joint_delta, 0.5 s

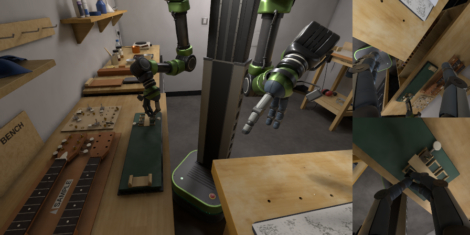R joints 5 -19 125 38 -103 92, 348 -185 79, 8 -6 -100, 2 -100 6, 0, tips 0 -7 145, 12 8 147, -12 4 145. L joints 32 -3 141 40 -92 148, 440 324 273, 27 -9 -96, 91 -31 29, 126, tips 0 75 145, 12 -74 147, -12 -74 147. Torso joints 756. Base. Camera 880 360 557, -67 -49 -56, -58 81 -2

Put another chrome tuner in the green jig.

R503499490500508490500t500504498i500494498m500500500 B500500500
